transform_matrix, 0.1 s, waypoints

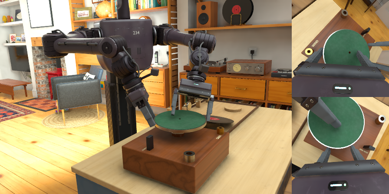R 642 -126 907, 27 34 -90, 88 -47 8, 66. L 699 -7 919, 35 -41 -84, -47 -86 22, 110. Base. Camera 1414 -478 1202, -89 38 -24, 41 91 -5
right matrix: 0.400 0.877 0.266 0.642 0.811 -0.474 0.343 -0.126 0.427 0.078 -0.901 0.907; gripper: 0.066
left matrix: 0.811 -0.466 0.354 0.699 -0.312 -0.856 -0.412 -0.007 0.495 0.224 -0.840 0.919; gripper: 0.110
base: 0.000 0.000 0.000

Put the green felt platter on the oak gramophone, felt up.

right matrix: 0.389 0.880 0.272 0.646 0.808 -0.468 0.358 -0.127 0.442 0.080 -0.893 0.905
left matrix: 0.810 -0.473 0.347 0.697 -0.311 -0.848 -0.429 -0.021 0.498 0.240 -0.834 0.916
